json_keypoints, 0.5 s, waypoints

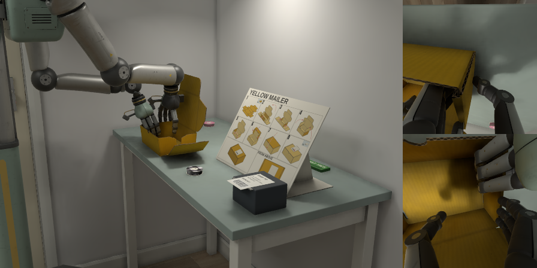R 555 41 84, 5 22 -97, 10 97 22, 97, tips 0 -55 145, 23 60 146, 0 59 146, -23 59 146. L 504 111 29, 28 -20 -94, 12 98 -18, 6, tips 0 13 144, 23 -11 146, 0 -11 146, -23 -11 146. Base. Camera -198 -1561 526, 48 84 -27, 87 -49 0
{"right": {"points": [548.8, 15.1, 200.5, 549.5, -15.4, 70.5, 560.9, 98.3, 96.8], "thumb": [0.0, -55.5, 145.0], "index": [23.0, 59.7, 145.8], "middle": [0.0, 59.5, 146.2], "ring": [-23.0, 59.0, 146.4]}, "left": {"points": [470.3, 135.9, 141.7, 505.3, 124.2, 26.7, 502.1, 98.4, 31.4], "thumb": [0.0, 13.0, 144.4], "index": [23.0, -11.4, 145.8], "middle": [0.0, -11.1, 146.1], "ring": [-23.0, -11.3, 145.5]}, "base": [0.0, 0.0, 0.000]}

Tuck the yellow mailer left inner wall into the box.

{"right": {"points": [546.3, 19.3, 182.2, 544.2, -13.2, 56.2, 554.9, 85.8, 70.7], "thumb": [0.0, -56.1, 145.1], "index": [23.0, 39.0, 147.5], "middle": [0.0, 42.4, 147.4], "ring": [-23.0, 43.7, 147.6]}, "left": {"points": [472.8, 136.4, 141.4, 507.4, 121.7, 27.0, 504.9, 101.7, 30.6], "thumb": [0.0, 9.8, 143.2], "index": [23.0, -10.8, 145.7], "middle": [0.0, -8.3, 145.0], "ring": [-23.0, -7.8, 143.8]}}
